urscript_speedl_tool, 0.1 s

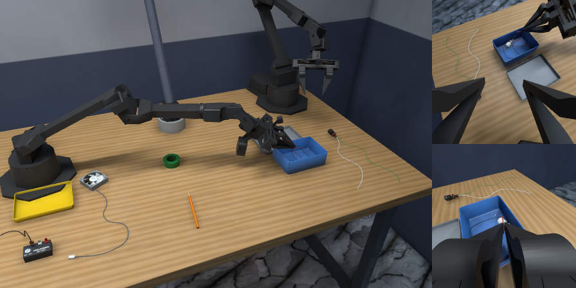R 228 621 909, 82 57 -3, -3 -1 -100, 1. L 325 533 1098, -7 81 -58, -99 3 16, 53. Camera 699, 0 56 83, 100 0 0

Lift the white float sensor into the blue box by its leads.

speedl(in_tool([-0.021, -0.017, 0.007, 0.00, -0.06, -0.01]), a=5) # right
rq_move(248) # right
speedl(in_tool([0.000, 0.000, 0.000, 0.00, 0.00, 0.00]), a=5) # left
rq_move(50) # left
